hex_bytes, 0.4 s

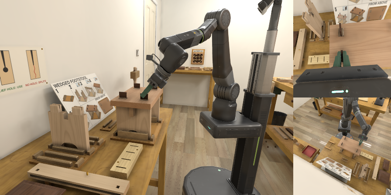R -11 207 787, -61 78 14, 25 2 97, 5. Base. Camera 441, 0 27 96, 100 -1 0

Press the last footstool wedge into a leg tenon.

805809804800800800B91800800800
